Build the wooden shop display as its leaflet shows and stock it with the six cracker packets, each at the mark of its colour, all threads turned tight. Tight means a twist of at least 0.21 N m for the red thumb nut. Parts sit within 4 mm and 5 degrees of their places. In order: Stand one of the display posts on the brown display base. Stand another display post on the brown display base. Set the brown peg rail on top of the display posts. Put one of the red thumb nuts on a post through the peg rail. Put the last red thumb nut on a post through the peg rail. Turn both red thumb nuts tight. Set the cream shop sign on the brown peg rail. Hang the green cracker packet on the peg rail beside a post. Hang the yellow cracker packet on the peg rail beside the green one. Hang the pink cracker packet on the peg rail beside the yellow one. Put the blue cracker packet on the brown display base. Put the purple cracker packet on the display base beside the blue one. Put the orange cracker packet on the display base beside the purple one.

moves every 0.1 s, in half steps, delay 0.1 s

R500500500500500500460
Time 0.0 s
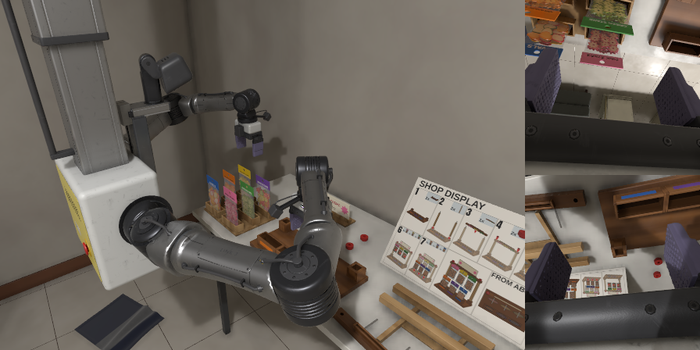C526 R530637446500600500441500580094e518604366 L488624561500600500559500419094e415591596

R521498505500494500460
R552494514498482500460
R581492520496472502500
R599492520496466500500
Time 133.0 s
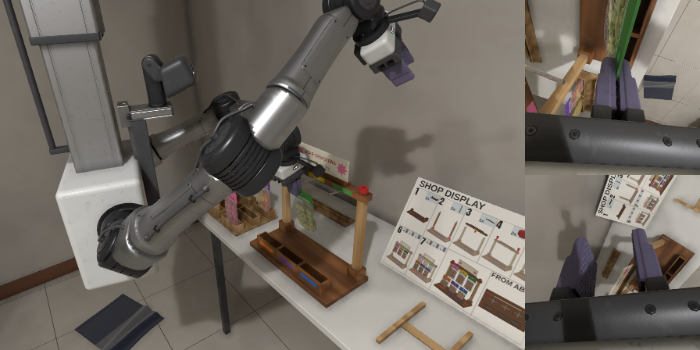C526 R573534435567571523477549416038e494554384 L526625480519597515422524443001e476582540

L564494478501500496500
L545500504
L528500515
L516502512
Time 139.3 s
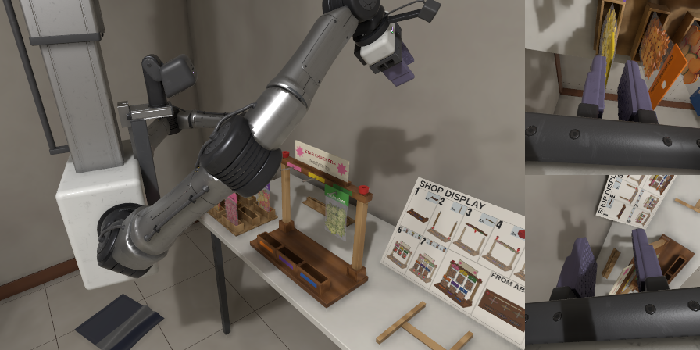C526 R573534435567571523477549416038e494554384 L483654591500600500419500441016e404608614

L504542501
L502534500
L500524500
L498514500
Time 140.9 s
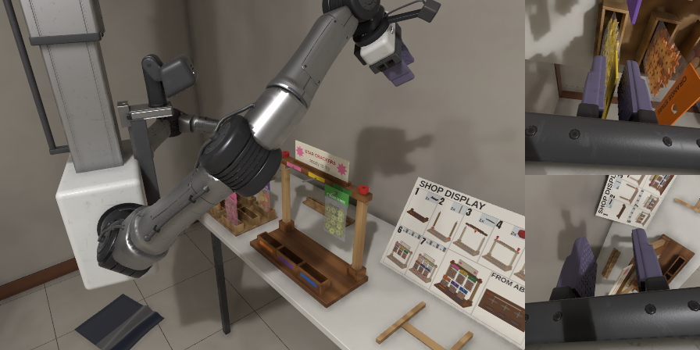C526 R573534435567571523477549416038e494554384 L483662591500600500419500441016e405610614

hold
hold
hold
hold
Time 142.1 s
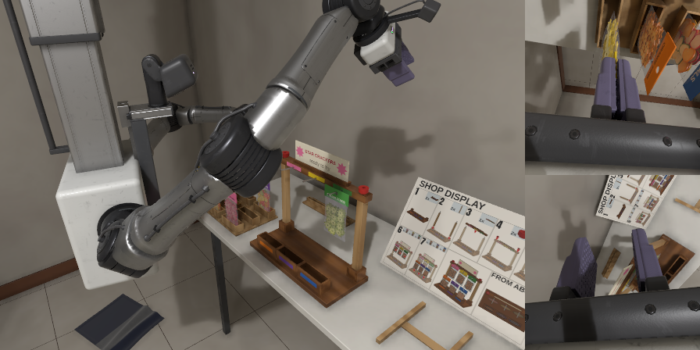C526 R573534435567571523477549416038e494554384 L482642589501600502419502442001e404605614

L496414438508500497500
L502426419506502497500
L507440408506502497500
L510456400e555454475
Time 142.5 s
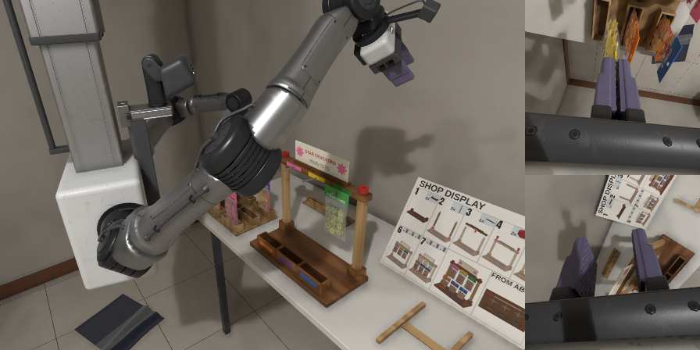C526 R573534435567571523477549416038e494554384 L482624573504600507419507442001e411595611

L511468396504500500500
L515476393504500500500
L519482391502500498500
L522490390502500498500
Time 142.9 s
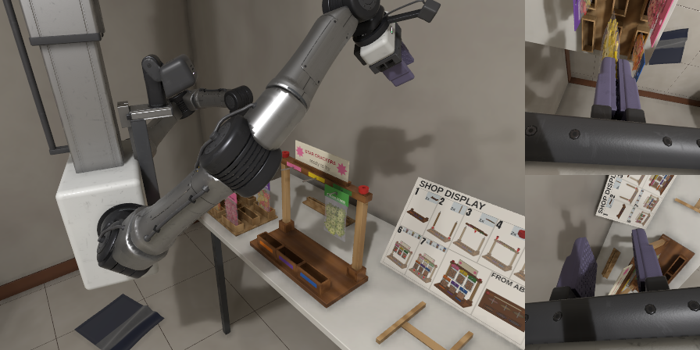C526 R573534435567571523477549416038e494554384 L485618552505599510419510443001e425587604

L527496392502500498500e580464446
L529500392502500498500e579464440
L531502393e577470436
L533506395501500496500e578478430
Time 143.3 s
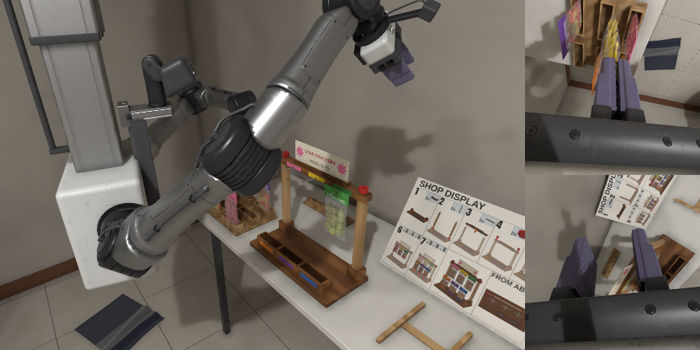C526 R573534435567571523477549416038e494554384 L490618529506599512419512443001e441580591

L537508395e577482424
L541510396501502496500e573484420
L546512399501502496500e568488417
L552514403501500494500e564494415
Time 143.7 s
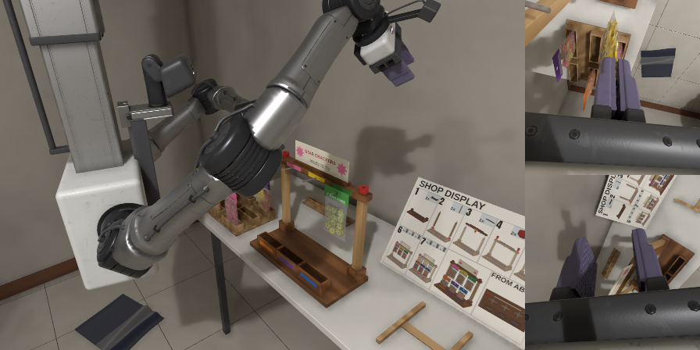C526 R573534435567571523477549416038e494554384 L498620508509599513419515443001e457576575

L559514406501500492500e561500412
L568514413501500492500e555506412
L579514422501500492500e549508411
L587510437501500490500
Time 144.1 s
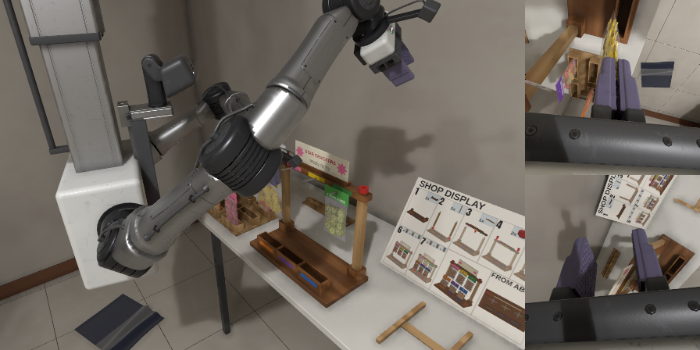C526 R573534435567571523477549416038e494554384 L512623490513598514420519443001e468577556

L593504454502500488500
L584502477502500488500
L566502498
L544500511501500494500
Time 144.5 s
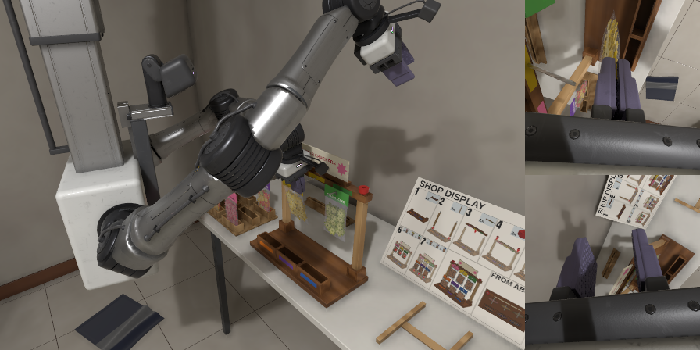C526 R573534435567571523477549416038e494554384 L528624483520597515422525443001e474580545

L526500513
L513500510
hold
hold
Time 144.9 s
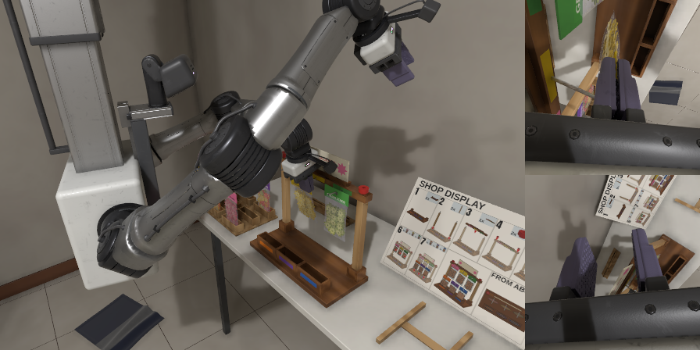C526 R573534435567571523477549416038e494554384 L532624485521596516422526443001e474581545

hold
L507500507
L516502514498498500500
L525504519
L529504523e502506502
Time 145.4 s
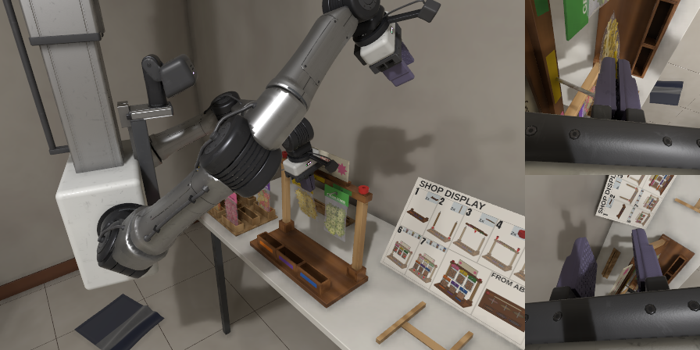C526 R573534435567571523477549416038e494554384 L534624487521597515422526442001e474582545

L527502521e500502500
L522502517e500502500
L513504510
L509504505
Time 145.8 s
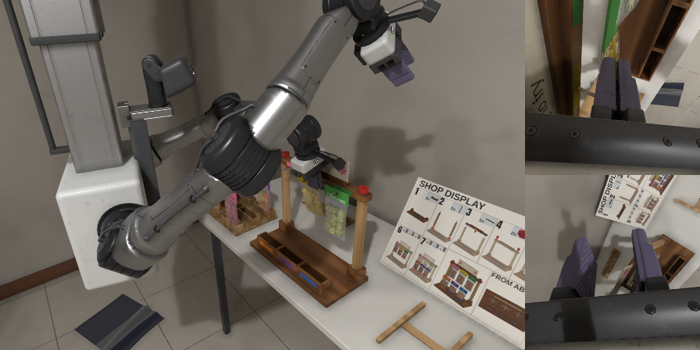C526 R573534435567571523477549416038e494554384 L539625491521597515422526442001e475583545

L504502503
hold
hold
L500500500
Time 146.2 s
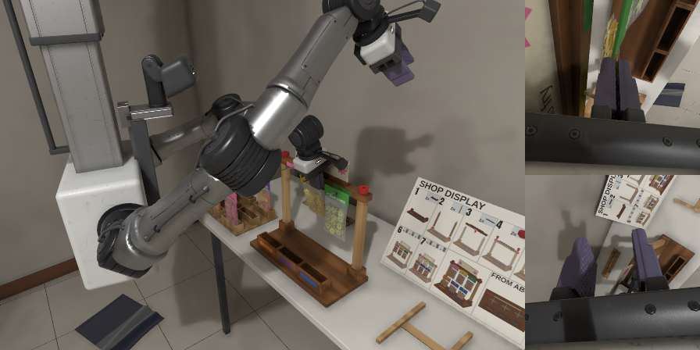C526 R573534435567571523477549416038e494554384 L539625491521597515422526442001e475583545

L500500500500500500515
hold
hold
hold
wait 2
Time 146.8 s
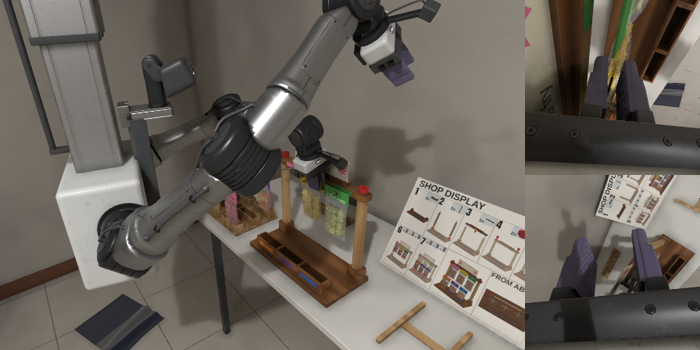C526 R573534435567571523477549416038e494554384 L539625491521597515422526442016e475583545

L500496498
L493472495
L483446494
L460436503500502502500
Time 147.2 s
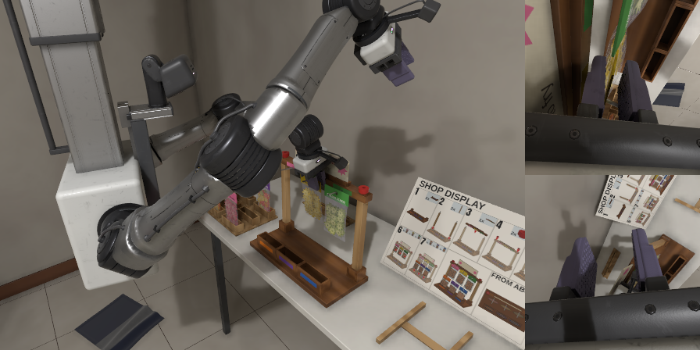C526 R573534435567571523477549416038e494554384 L539624491521597515422526442016e475582545

L438444520502502504500
L418466541503502506500e460466566
L407490558501502506500e454478584
L404512569499500508500e450494597
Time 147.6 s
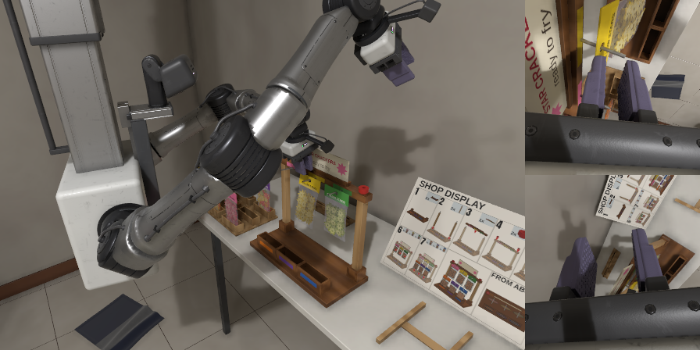C526 R573534435567571523477549416038e494554384 L525612496519597516421525444016e467574557

L408524572497500508500e448508597
L412534574497500508500e447516595
L414542573495500509500e443524594
L416548573495500509500
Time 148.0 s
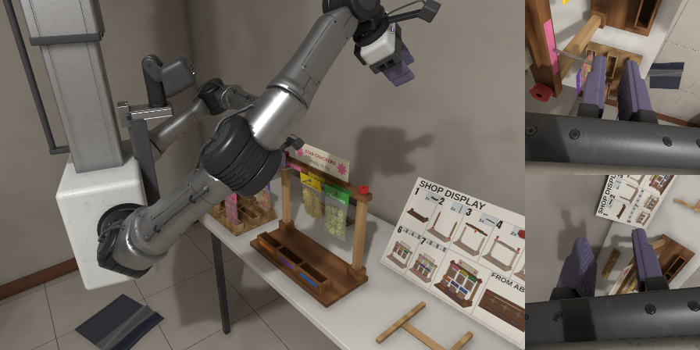C526 R573534435567571523477549416038e494554384 L509616509516598514420521444016e459575571

L418554573495500509500
L422558570493500509500
L426564568493500509500
L428568566493498509500e430546569
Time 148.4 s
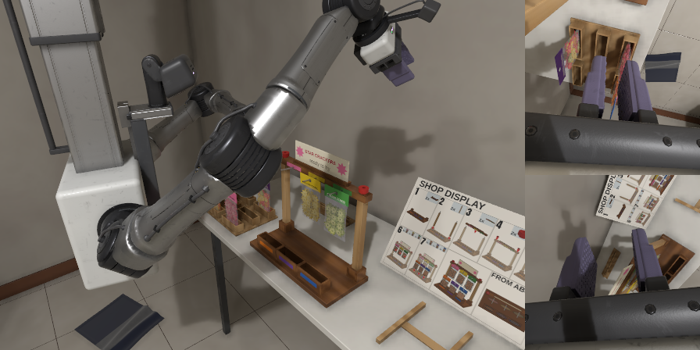C526 R573534435567571523477549416038e494554384 L491628525510599510419514443016e443585593

L431574563491498509500e427548564
L437576558491498509500
L444576551491500509500
L458564537493500509500
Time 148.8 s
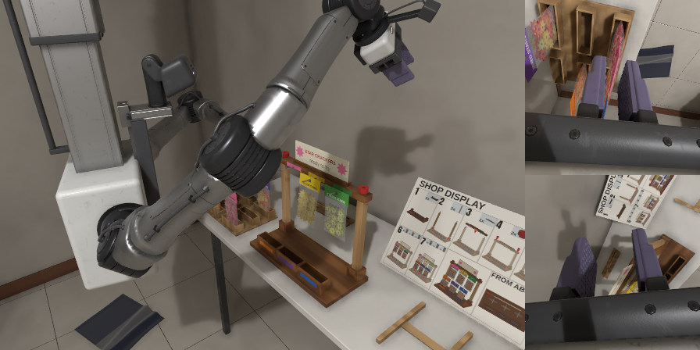C526 R573534435567571523477549416038e494554384 L478643537504600504419506442016e429596605

L473548524495498507500
L486530514497498504500
L491518509
L497508504498500500500
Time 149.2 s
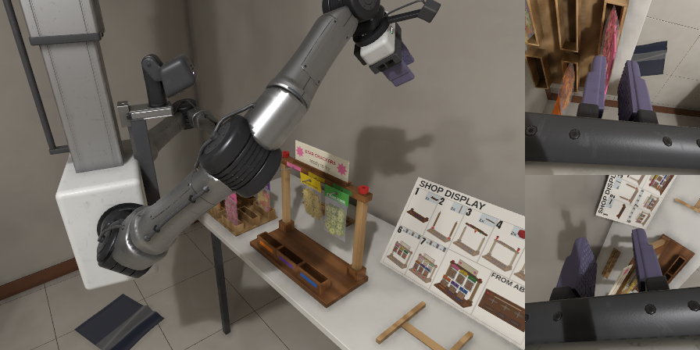C526 R573534435567571523477549416038e494554384 L472652542500600500419500441016e424601608

hold
hold
hold
hold
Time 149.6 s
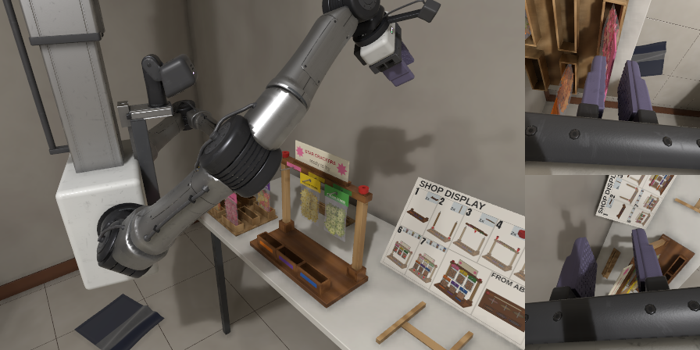C526 R573534435567571523477549416038e494554384 L472653542500600500419500441016e423601608

hold
L498518500
L498536500
L498542500
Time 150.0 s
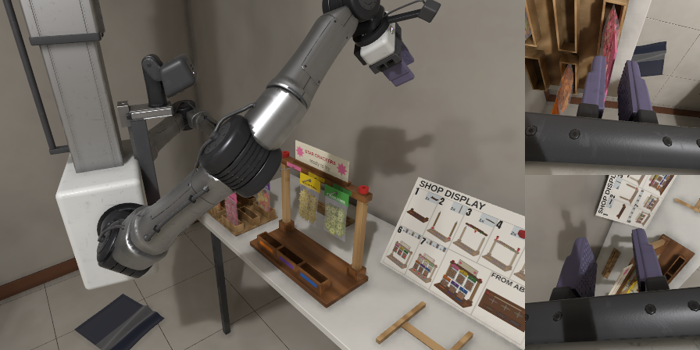C526 R573534435567571523477549416038e494554384 L472655543500600500419500441016e423603608

L500534500
L500524500
L500516500
hold
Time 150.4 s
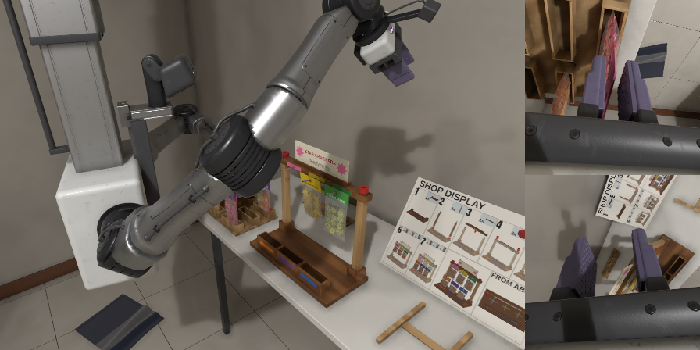C526 R573534435567571523477549416038e494554384 L472661542500600500419500441016e424606608

hold
hold
hold
hold
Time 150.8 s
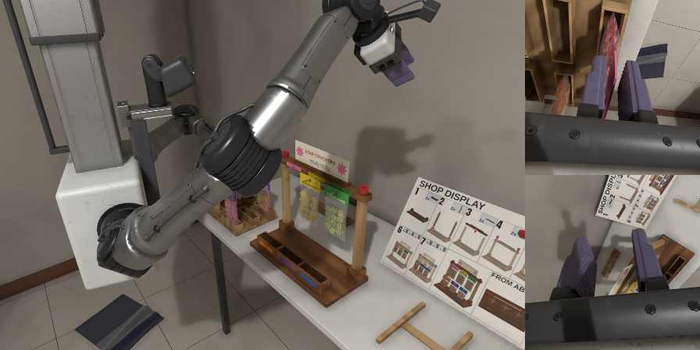C526 R573534435567571523477549416038e494554384 L472662542500600500419500441016e424606608

hold
hold
hold
hold
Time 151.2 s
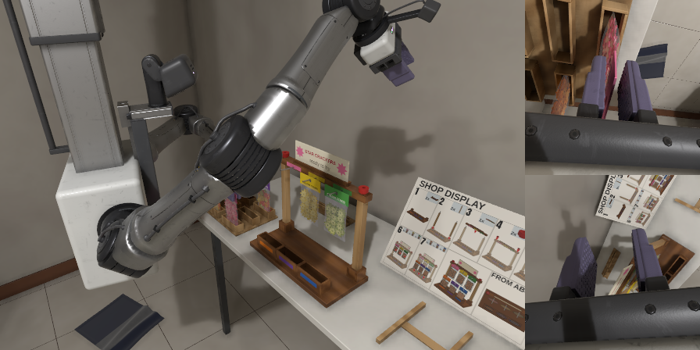C526 R573534435567571523477549416038e494554384 L472662542500600500419500441016e424606608

hold
hold
hold
hold
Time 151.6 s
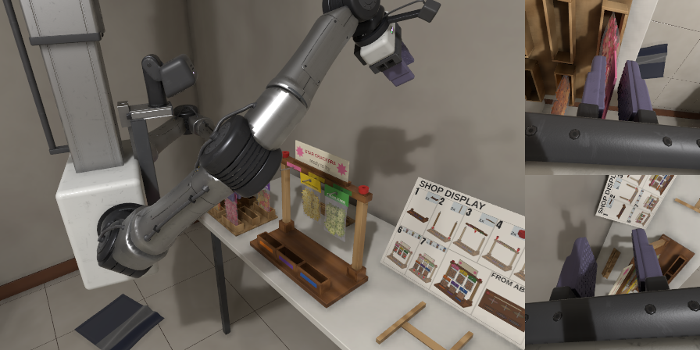C526 R573534435567571523477549416038e494554384 L472662542500600500419500441016e424606608

hold
hold
hold
hold
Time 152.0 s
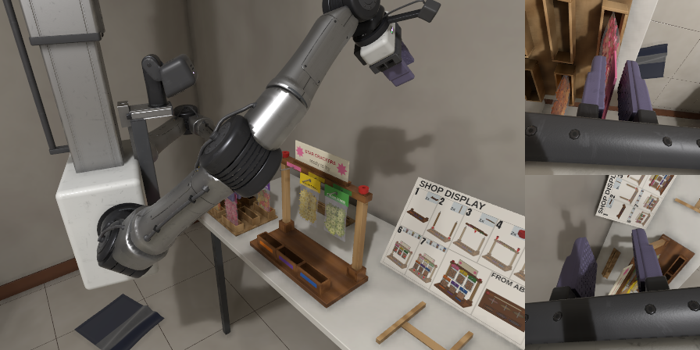C526 R573534435567571523477549416038e494554384 L472662542500600500419500441016e424606608

hold
L500500500502500500484
hold
hold
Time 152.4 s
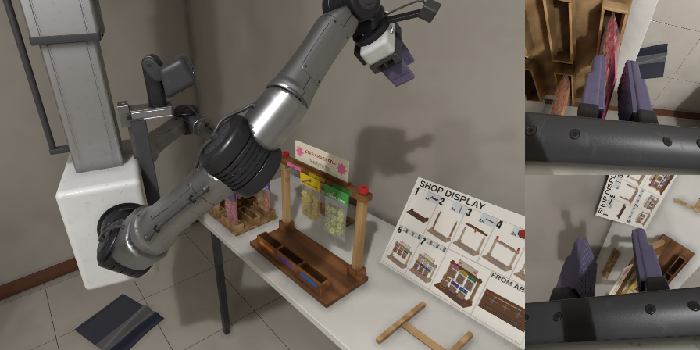C526 R573534435567571523477549416038e494554384 L472662542500600500419500441016e424606608

hold
hold
hold
hold
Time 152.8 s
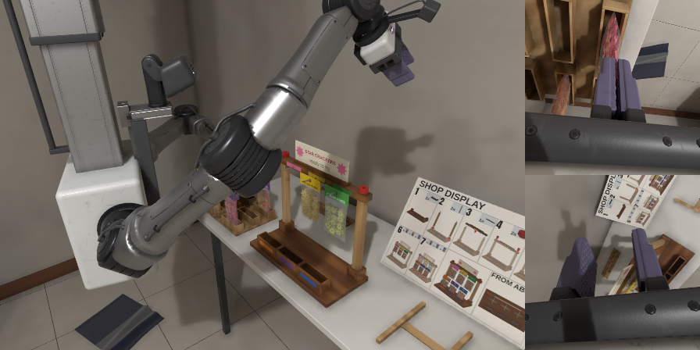C526 R573534435567571523477549416038e494554384 L472662542500600500419500441001e424606608

L500480500
L502452500e496472499
L507430493500502498500e501460494
L514422482501502494500e512454486
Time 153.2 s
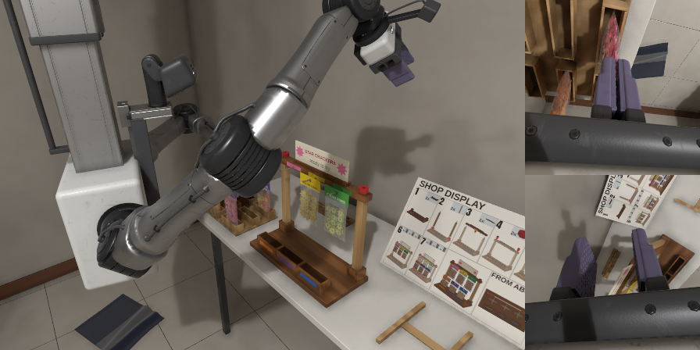C526 R573534435567571523477549416038e494554384 L472655542500600500419501441001e424601608

L527424460505500489500e537454475
L543430438506500487500e563450460
L557438424506500487500e582448443
L564446419505502489500e583448435
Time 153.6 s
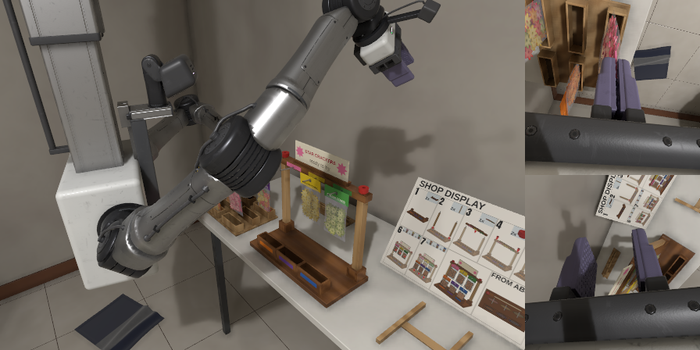C526 R573534435567571523477549416038e494554384 L478641533508600503419508442001e435591600

L567452421505500489500
L569456423507500491500
L573460424507500491500
L579462426507500491500
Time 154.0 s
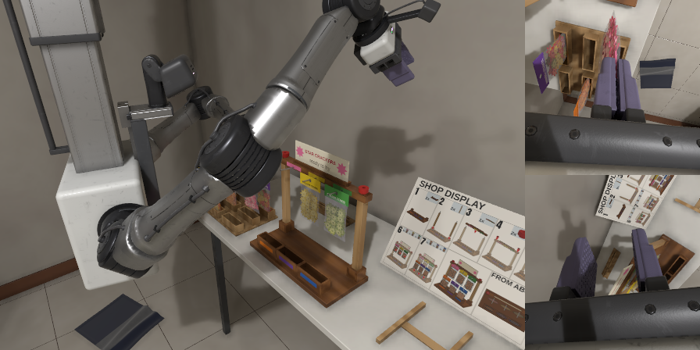C526 R573534435567571523477549416038e494554384 L492631517514599508420516442001e451583585

L583468437507498491500
L587474451509498493500e549476425
L575482474509500493500
L558490495
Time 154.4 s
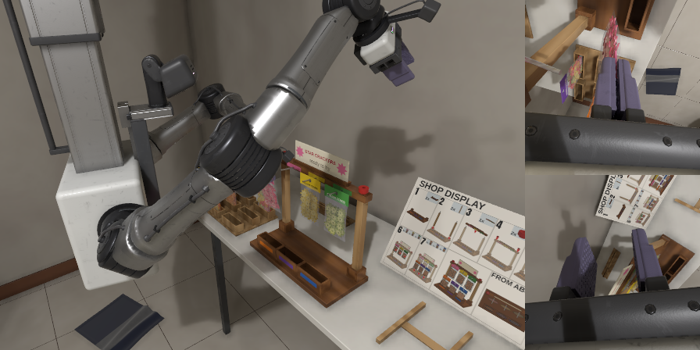C526 R573534435567571523477549416038e494554384 L509625505519597514421523443001e462578569

L535498510504500498500
L522502513
L511502509
L504502503500500498500
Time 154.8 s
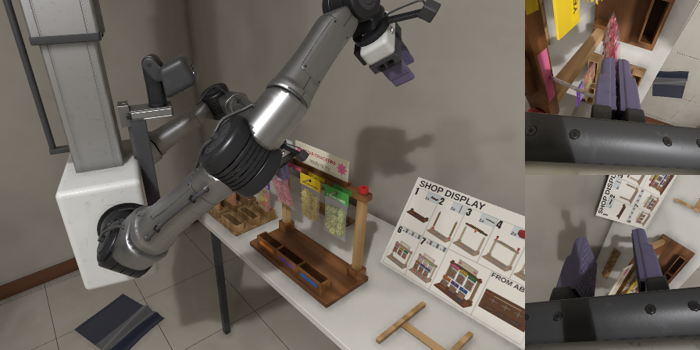C526 R573534435567571523477549416038e494554384 L516624506521597516422526444001e463579568

hold
hold
L509500511498498500500
L521500522
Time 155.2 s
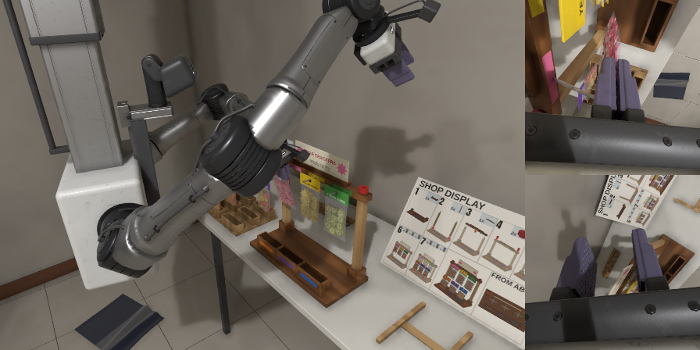C526 R573534435567571523477549416038e494554384 L516624506521596516422527444001e463579568

L532502526498498500500
L531502524
L525504519
L516506512
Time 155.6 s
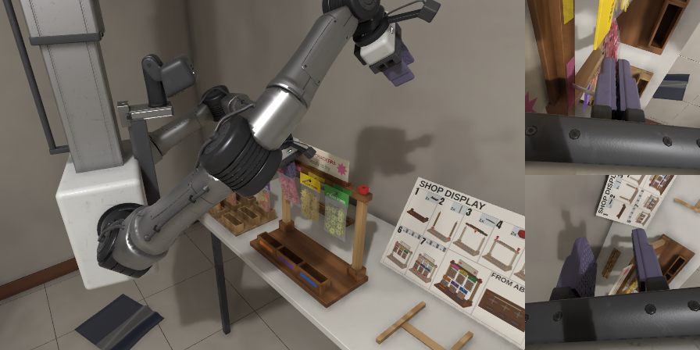C526 R573534435567571523477549416038e494554384 L522624511521597515422526442001e463582570

hold
L502502502
hold
hold
L500500500500500500515
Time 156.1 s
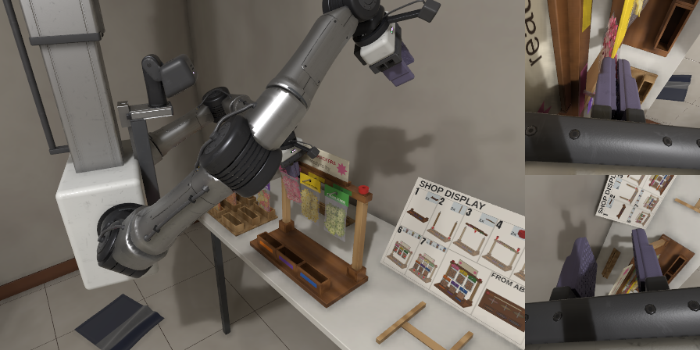C526 R573534435567571523477549416038e494554384 L524625512521597515423526442001e463582570

hold
hold
hold
hold
hold
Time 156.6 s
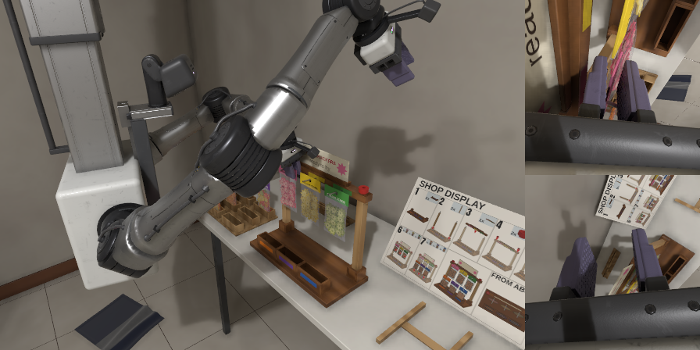C526 R573534435567571523477549416038e494554384 L524625512521597515422526442016e463582570

L498486496
L491460493
L477440495498500502500e484464498
L456434505497500506500
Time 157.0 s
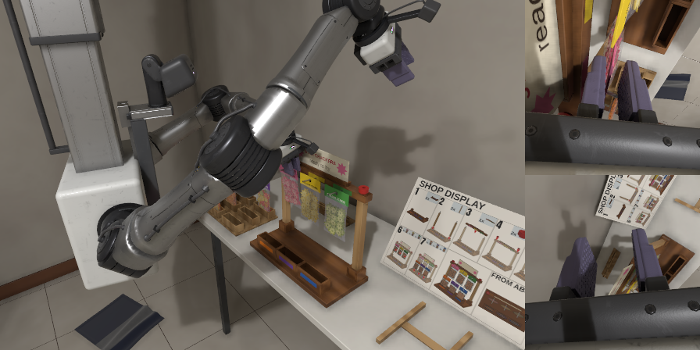C526 R573534435567571523477549416038e494554384 L522619511520597515422525442016e462579569

L435448524495500509500
L419472548495500509500
L413496563495500509500
L412514572495502509500e430516581
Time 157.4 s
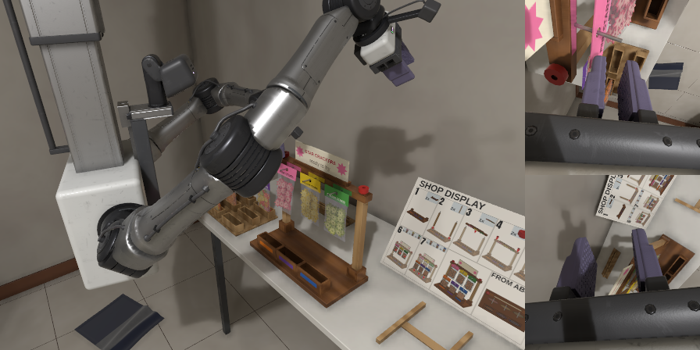C526 R573534435567571523477549416038e494554384 L507612520515598511421519442016e452576580

L416526573495502507500e425520578
L419534575497500506500
L420540573497500506500
L422546572497500506500
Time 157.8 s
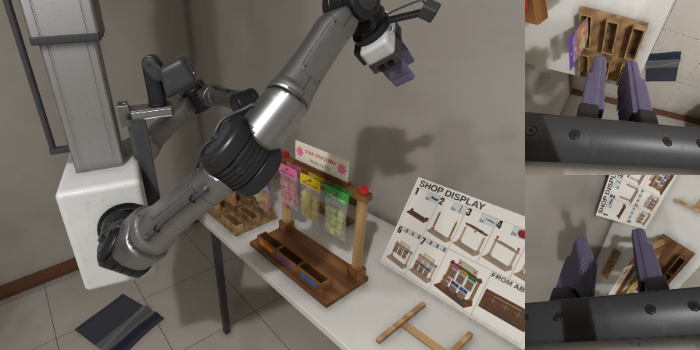C526 R573534435567571523477549416038e494554384 L490618534511599508420514442016e436582596

L426550570497500506500
L426554570497500506500
L428558568495500507500
L430560565495500507500e405548542
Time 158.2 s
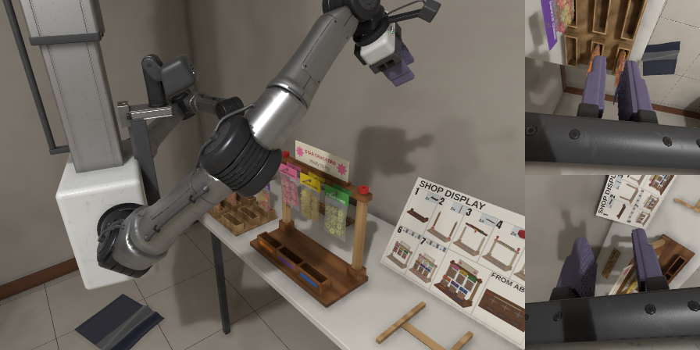C526 R573534435567571523477549416038e494554384 L475628549508600505420509441016e419592608

L431564563497500506500e406548534
L431566561497500506500e403552528
L435568557497500506500e404552522
L440566554495500507500
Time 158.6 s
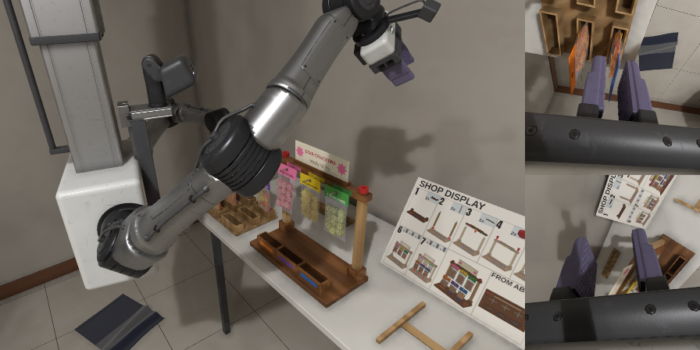C526 R573534435567571523477549416038e494554384 L461642561504600502419504441016e399603614

L449556545
L462544533499498504500
L476528521
L488518514498500502500
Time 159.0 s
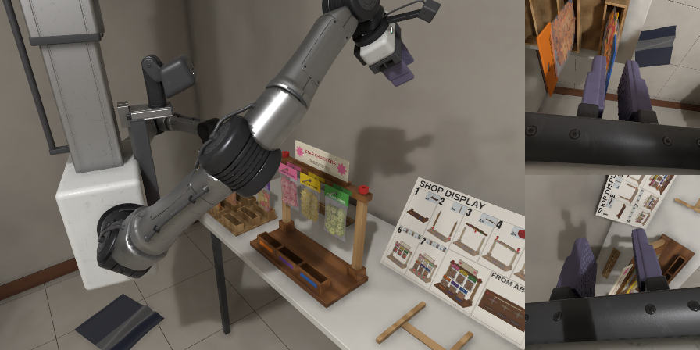C526 R573534435567571523477549416038e494554384 L453651568501600500420501441016e386609615

L493510507
hold
hold
hold
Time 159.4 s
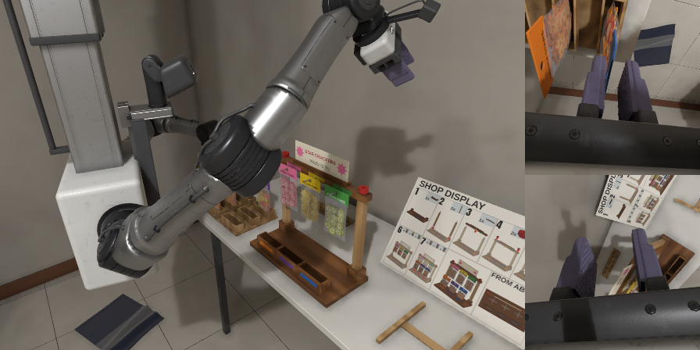C526 R573534435567571523477549416038e494554384 L452653569500600500419500441016e384610615

hold
hold
hold
L500520502
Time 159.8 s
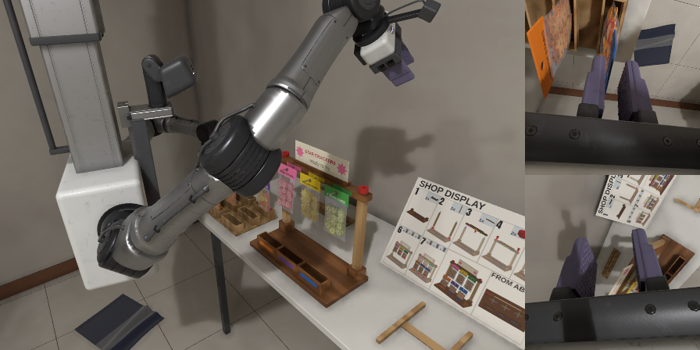C526 R573534435567571523477549416038e494554384 L452653569500600500419500441016e384610615

L502540502
L500546500
L500538500
L500528500
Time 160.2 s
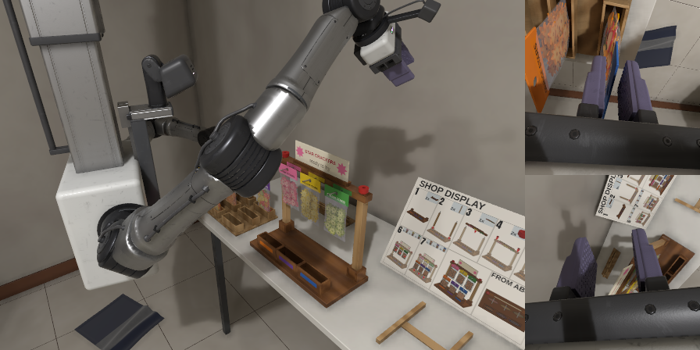C526 R573534435567571523477549416038e494554384 L452660569500600500419500441016e384612615

L500518500
L500508500
hold
hold
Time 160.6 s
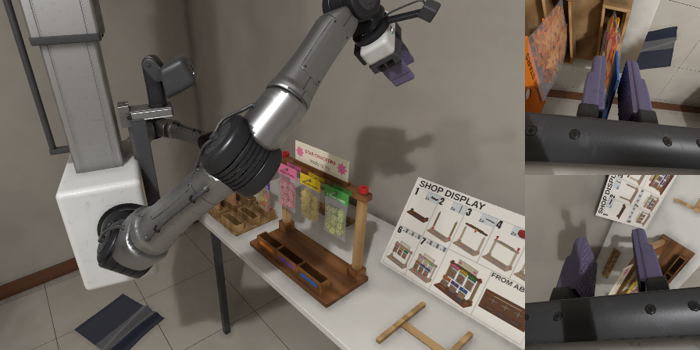C526 R573534435567571523477549416038e494554384 L452663569500600500419500441016e384613615

hold
hold
hold
hold
